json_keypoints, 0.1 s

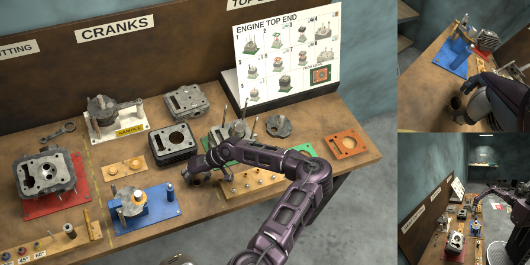R 435 -300 33, 0 0 -100, 58 82 0, 44, tips 13 11 104, 20 67 105, 5 68 105, -8 34 55, -18 33 50. Base. Camera -31 85 1210, 43 -35 -83, -58 -81 4
{"arm": {"points": [435.4, -300.0, 152.7, 416.9, -325.9, 32.7, 453.7, -273.6, 32.7], "thumb": [12.6, 11.0, 104.4], "index": [19.6, 67.3, 105.4], "middle": [5.2, 67.8, 105.5], "ring": [-8.5, 33.5, 55.4], "little": [-18.1, 32.7, 49.8]}, "base": [0.0, 0.0, 0.000]}

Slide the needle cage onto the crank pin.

{"arm": {"points": [436.6, -300.3, 150.3, 418.1, -326.4, 30.3, 455.0, -273.9, 30.3], "thumb": [12.7, 10.8, 104.4], "index": [19.4, 67.4, 105.4], "middle": [5.2, 67.9, 105.4], "ring": [-8.5, 33.6, 55.6], "little": [-17.9, 32.7, 49.8]}, "base": [0.2, -0.2, 0.000]}
